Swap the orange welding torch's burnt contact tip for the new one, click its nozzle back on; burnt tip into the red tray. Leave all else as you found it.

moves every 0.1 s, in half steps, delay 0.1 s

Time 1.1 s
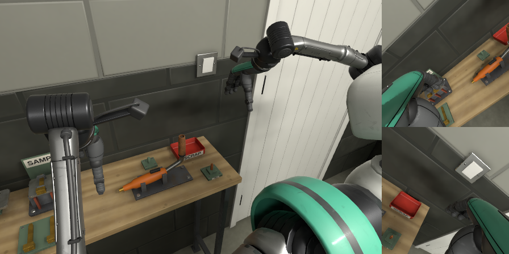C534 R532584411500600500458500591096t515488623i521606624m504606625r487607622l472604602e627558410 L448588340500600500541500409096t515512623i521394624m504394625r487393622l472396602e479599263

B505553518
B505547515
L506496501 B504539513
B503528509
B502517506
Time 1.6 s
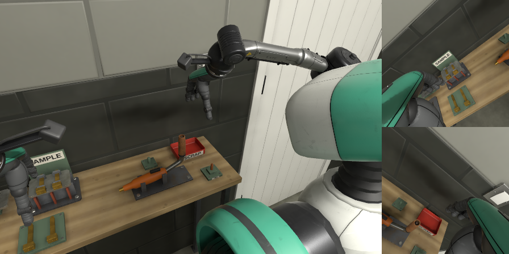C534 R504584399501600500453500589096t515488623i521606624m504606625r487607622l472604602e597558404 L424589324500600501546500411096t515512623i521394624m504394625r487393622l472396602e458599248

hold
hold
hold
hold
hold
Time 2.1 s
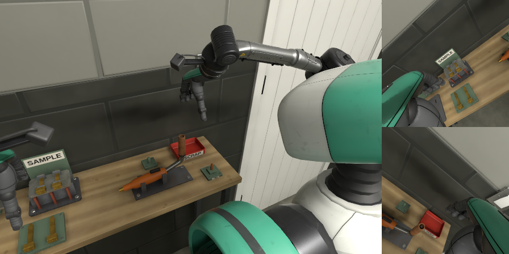C534 R502584398500600500453500588096t515488623i521606624m504606625r487607622l472604602e592558402 L422588323500600500546500411096t515512623i521394624m504394625r487393622l472396602e454599245

hold
Li499500500m500504500
Li498500500m500524497r500516501l500505502
Li496500500m501550480r500543492l502529507
Li495500500m502554456r502561465l506557491
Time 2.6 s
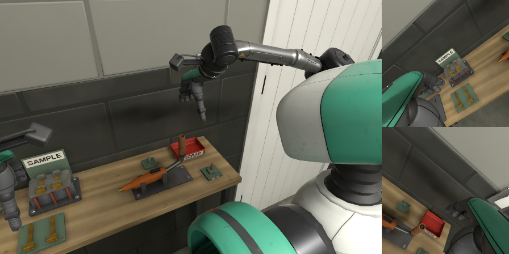C534 R501584398500600500453500588096t515488623i521606624m504606625r487607622l472604602e592558402 L422588323500600500547500411094t515512623i520394624m504412624r487404623l472400604e454599245

Lm502532458r503546448l507557463
Lm501511475l504530455
Lr501503482l500506469
Lm500501495l500500491
Lr500499496l501500496
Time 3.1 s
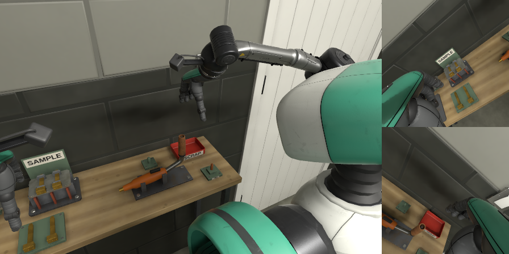C534 R501584398500600500453500588096t515488623i521606624m504606625r487607622l472604602e592558402 L422588323500600500547500411071t515512623i515396624m506457578r490461570l478461563e454599245

Ri499500500m500496500
Ri497500500m500476497r500484501l500495502 Lr500500498
Ri496500500m501450480r500456492l502471507 Lr500500499
Ri495500500m502446456r502439465l506443491
Rm502468458r503455448l507443463
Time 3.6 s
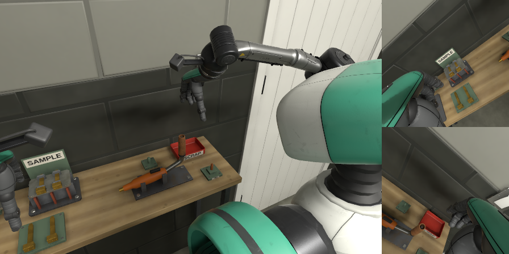C534 R501584398500600500453500588082t515488623i518605624m505565613r487572618l473583609e592558402 L422588323500600500547500411071t515512623i515396624m506456574r490460566l479461560e454599245

Rm501489475l504470455
Rl500494469
Rm500499495l500500491
Rr500500496l501500496
R502500498496500502500t500503501i500491502 L504500503t500497501i500503501
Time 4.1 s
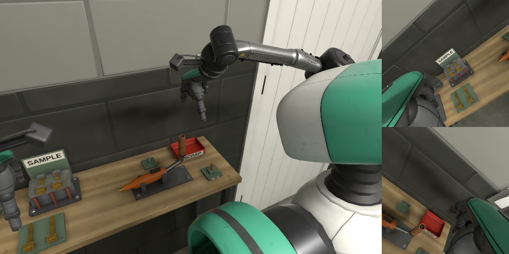C534 R501584398500600500453500588072t515488623i515605624m506544576r490540570l478538563e592558402 L422588323500600500547500411071t515512623i515396624m506456574r490460566l479461560e454599245

R501504490481502512500t500509502i500486502 L514502516500504500500t500491501i500509501
R504508481463504527500t500511501i500484496 L530506535500510500500t500489501i500512501
R508508467439508542500t500512500i500489492 L549508558500518500500t500489500
R515498458420514552500t500509497i501490485 L564512577500522500500t500491497i500504498
R521482453408518555500t500509492i501489487 L571514588500524500500t500489491i500506490
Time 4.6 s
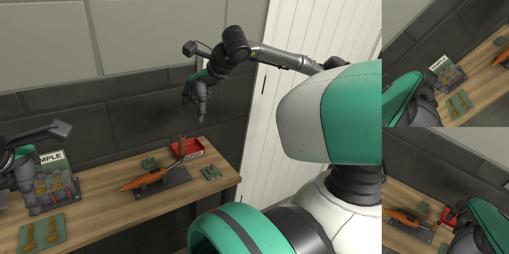C534 R501585391479593471455517587047t515502624i515585619m506544574r490540567l479539560e598564407 L428590331500600500539500408051t515499624i515410626m506457574r490460566l479461560e453598247

R524464453406522554500t500512484i501489491 L573516590500524500500t500487483i500510483
R531448456403524548500t500510485i501490497 L573516588502524500500i501510484
R536436463402526542500t501511490i501494499 L573516588502524498500t500492492i501507493
R539428475400526538500t501510496i501495500 L573516588502526498500t500492498i501508499m500500498r500500499l500500498
R542422485397526535500t501511499i500496500 L573516590500526500500t500499499i500501499m501500500r499500500l500500499
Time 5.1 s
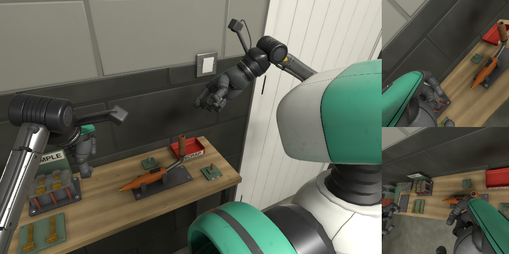C534 R507571379439530427454562564022t516519607i517569608m506544574r490540567l479539560e618585412 L447594353500600500519500402027t516482607i516424609m506456574r490460566l479461560e448589255

R546418498397526533500t500501499i501496499m500500499r500500499l500500499 L573516590502526500500t501498499i501505498m500500501r499500500
R548418510397524529500t500509497i502488495m500500497r500500497l500500498e576540479 L573516590502524500500t501500499i500500499m500500501r500500501l500500501e482454571
R549422522394522527500t500499500i500499500m500500501r500501500l500501500 L573514590502524500500e485458576
R550426532394520525500t501501501m500500501r500500501l500500501 L573516590502524500500e490460584
R552434544394520525500t501502500i500500501m500500501r500500501l500500501 L571514590502524500500e496458587
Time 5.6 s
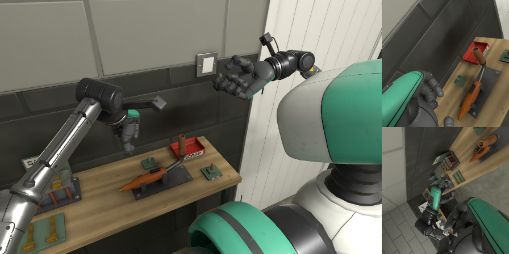C534 R518549382426454451444583507010t517528605i518562606m506543574r490540565l479539559e636596408 L465598376500600499497499400023t517479606i517427608m506457574r490460566l479461560e443577272

R551440554394518525500t500501501i499502501 L573516590502526498500e503458588
R550450564394516525500 L573514590502526498500e511454591
R547460569396514525500m500500501 L569516586502524500500e515464589
R540474568408512523500i500501500 L559518575502520500500e518472578
R536482562420510522500 L548520563502516500500e520474564
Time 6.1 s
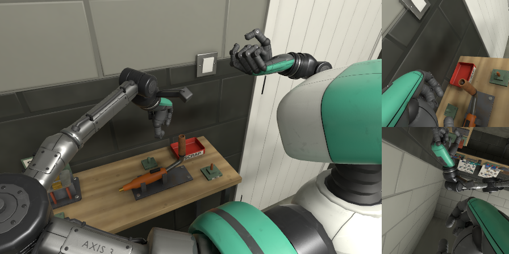C534 R530535399436426520427550453011t517528607i517566608m506543574r490540566l479539560e653594399 L483602397500600499476499403023t517480606i517427608m506457574r490460567l479461560e444566295

R532490563422508522500 L538522550502512500500e518480550
R533496573413508527500 L529524539
R534506582403510530500 L521524528
R535520588399510532500 L510514515
R532530581403510530500
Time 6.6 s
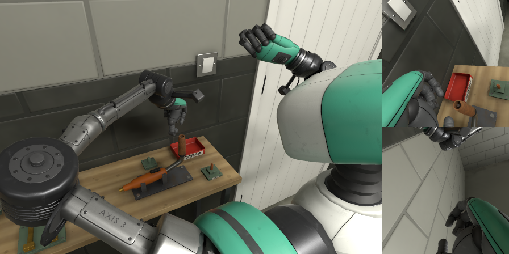C534 R538535420453451573419490442011t517528607i518566608m506543575r490540566l479539560e662583392 L491608408500600499469499405023t517480606i517427608m506457574r490460567l479461560e448562308

R524534564421510526500
R517526540444508519500 L500498498502500500500
R508514519471506510500
R503504506490502503500
hold
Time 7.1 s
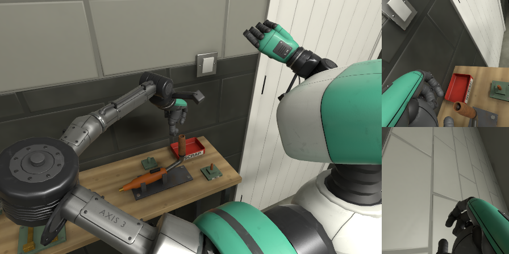C534 R543543432464488592421452463011t517528607i518566608m506543575r490540566l479539560e662583391 L491608408500600500469500405023t517480606i517427608m506457574r490460567l479461560e448562308

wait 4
R500498498
hold
hold
hold
L504514502
L508530501
L510548501
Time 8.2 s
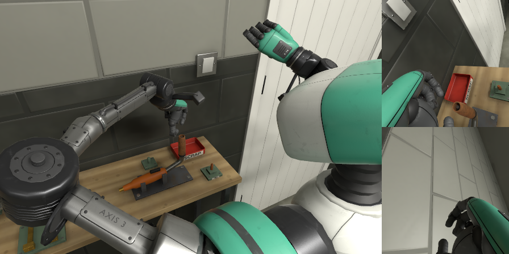C534 R543542432463488592421452462011t517528607i518566608m506543575r490540566l479539560e662583391 L492610408500600500469500405023t517480606i517427608m506457574r490460567l479461560e448562308

L508554501
L504548500
L500536500
L500518500
L500506500
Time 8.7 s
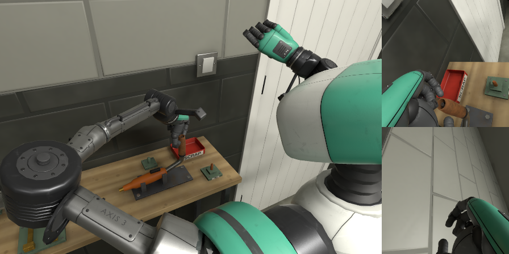C534 R543543432463488592421452462011t517528607i518566608m506543575r490540566l479539560e662583391 L493621408500600500469500405023t517480606i517427608m506457574r490460567l479461560e448565309

hold
Lt500497500i500503500
Lt500495500i500505500
Li501505500
Li501505500
Lt501498500i501505500
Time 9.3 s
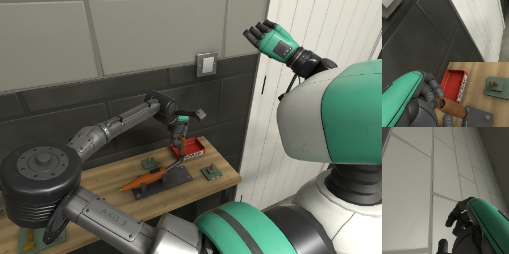C534 R543543432463488592421452462011t517528607i518566608m506543575r490540566l479539560e662583391 L493621408500600500469500405016t517475606i517432608m506457573r490460567l479461560e448565310

Li500505500
Lt500497500i500505500
Lt500497500i499500500
R500498500 Lt500496500i500499500
Lt500496500
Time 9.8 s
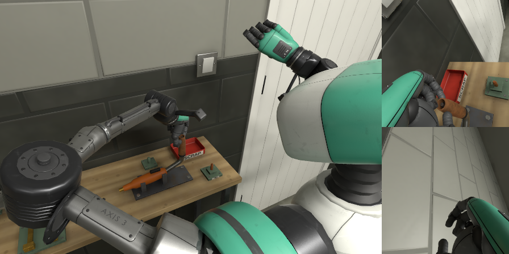C534 R543542432464488592421452462011t517528607i518566608m506543575r490540566l479539560e662583391 L493621408500600500469500405010t517470606i517435608m506457573r490460567l479461560e448565310

Lt500501500i500501500
Lt501492496i502511495m500500499r500500498l500500499
Lt502482491i504520489m500500497r500500497l501500497
Lt503475486i505524484m500500497r500500497
Lm500500497r500500497l501499497
Lt503474485i505525483m500500497r500500497
Li505525483m500500497r500500497l500500498
Lt503475485m500500497r500500497l500500498
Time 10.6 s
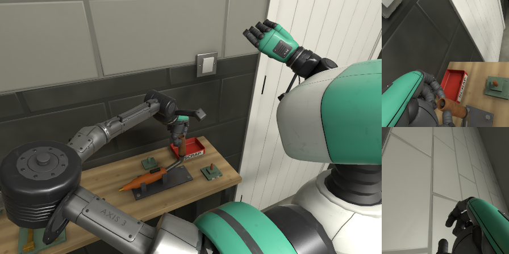C534 R543542432463488592421452462011t517528607i518566608m506543575r490540566l479539560e662583391 L493621408500600500469500405008t518470606i518436608m506456569r490460562l479460556e448565309

hold
Lm500500497r500499497l500499498
R498510502493500505500 L500500500
R493526505478498515500e495500507 L500494500
R485550510457498527500e486502514 L500488500m500499498r500499498l500499498
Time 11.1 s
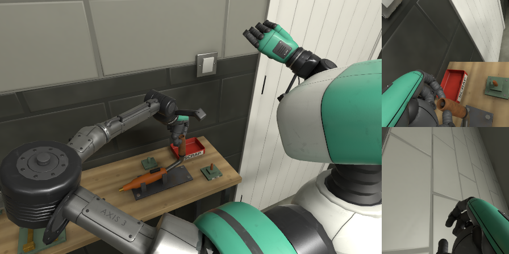C534 R543544432464490593422449464011t517528607i518566608m506543575r490540566l479539560e662583392 L493621408500600500469500405008t518469607i518436608m506456564r490459558l478459553e448565309

R479568513440502539500 L500482500t503477486i505524484
R475582513429508545500 L500466500t503476485i505524483m500499499r499499499
R473584513427514547500 L500444500t503474483i505525481r499498499
R471584512427520547500 L502416498t503472481i506526480
R466584506427526545500 L502402498e510476499
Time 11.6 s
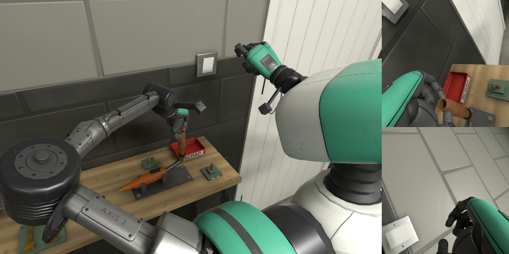C534 R537563436465528589446416505011t517528607i518566608m506543575r490540566l479539560e654585398 L493613409500600500469500405009t518470608i518437609m506455563r490457556l478458551e448563309

R460582499426534541500e388512556 L485400494t502475484i505525483e505482491
R450580488428540537500e365510553 L457412481t503473481i506527480
R441572477430546535500e344512543 L427442466
R433564466431550530500e332518528 L408476453
R439550463440548523500e346512511 L410500454
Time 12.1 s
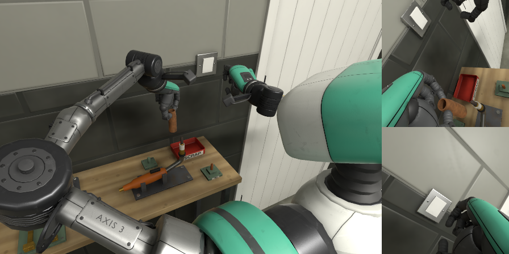C534 R527584434473568568488427568011t517528607i518566608m506543575r490540566l479539560e626589411 L483594404500600500469500405008t518469608i518437609m506455563r490457556l478458551e448560304

R452534466453538514500e393458499 L429508464
R465520474467530508500e436402490 L449506474
R476512481473526507500e458390483 L459502479
R475514479471528508500e453408476 L457502477
R458524469461538507500e429412462 L438506467e496506486
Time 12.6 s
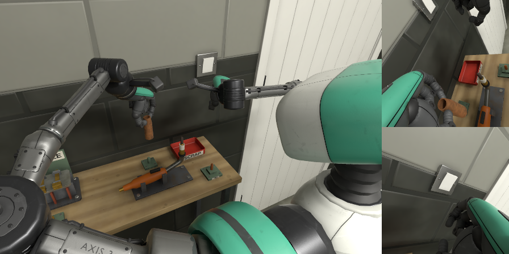C534 R516593426482586548518455588011t517528607i518566608m506543575r490540566l479539560e601577411 L468595396500600500469500405008t519469608i518437609m506455563r490457556l478458551e444566293

R441530459450554506500e397416444 L412508456e491526459
R429536450444566503500e376432426 L395510448
R427538446443570499500e369456413 L391510447
R431542446451562494500e372482407 L397510450
R436542451461552493500e383504401 L406508453
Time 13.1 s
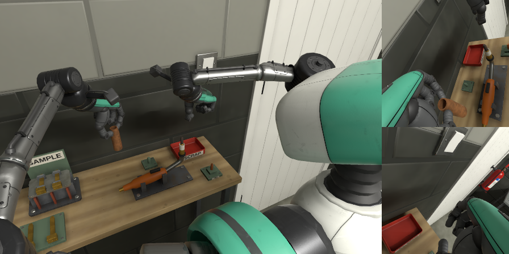C534 R502603414496599513563492578011t517528607i518566608m506543575r490540566l479539560e576559396 L444597385501600500469501405008t519469608i518437609m506455563r490457556l478458551e442572284

R453540463477532497500e419518431 L425504463
R475538479e463526476 L446504472
R493526495 L472500485
R502512502
hold
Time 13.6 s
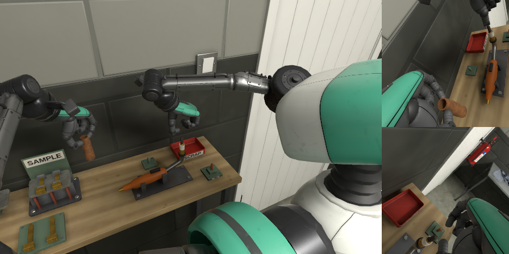C534 R494612407500600500576500565011t517528607i518566608m506543575r490540566l479539560e559563383 L430599378501600500469501405008t519469608i518437609m506455563r490457556l478458551e442575279

hold
hold
hold
hold
L502496502
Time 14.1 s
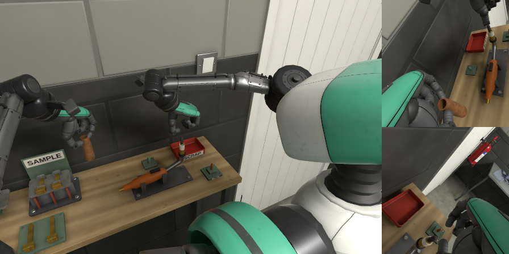C534 R494612407500600500576500565011t517528607i518566608m506543575r490540566l479539560e559563383 L430599378500600500469500405008t519469608i518437609m506455563r490457556l478458551e442575279

hold
hold
hold
R500514498
R500528496
R502542496e500528516
